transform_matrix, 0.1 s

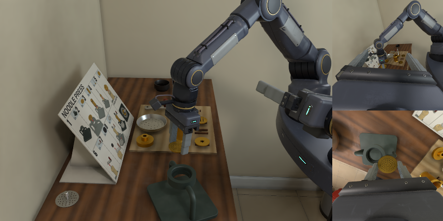R 561 26 183, 9 3 -100, 38 -92 0, 56. L 391 256 458, 27 -96 -7, -92 -24 -31, 110. Base. Camera 689 776 731, -11 -86 -50, -99 12 0
right matrix: 0.920 0.381 0.090 0.561 0.379 -0.925 0.033 0.026 0.096 0.004 -0.995 0.183; gripper: 0.056
left matrix: -0.281 -0.920 0.274 0.391 -0.149 -0.240 -0.959 0.256 0.948 -0.310 -0.069 0.458; gripper: 0.110
base: 0.000 0.000 0.000

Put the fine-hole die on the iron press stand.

right matrix: 0.975 0.223 0.007 0.559 0.223 -0.975 0.004 0.068 0.008 -0.002 -1.000 0.176; gripper: 0.045
left matrix: -0.280 -0.920 0.273 0.391 -0.148 -0.240 -0.959 0.257 0.948 -0.310 -0.069 0.458
